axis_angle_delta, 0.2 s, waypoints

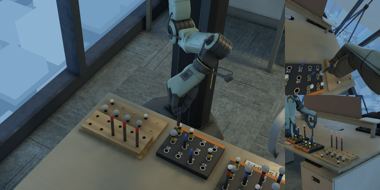R 399 401 199, 7 -2 -100, 96 -26 8, 0, tips 19 43 148, 22 69 150, 8 54 76, -14 51 68. Camera 1146 1079 1204, -47 -56 -68, -76 64 0

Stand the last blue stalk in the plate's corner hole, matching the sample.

position: -3.0 4.4 -0.7; rotation: 0.50 0.81 0.30 0.5; gripper: 0.0; thumb: 0.4 1.1 -0.3; index: 0.2 -1.0 -0.4; middle: 0.0 -0.1 0.0; ring: 0.0 0.0 -0.1
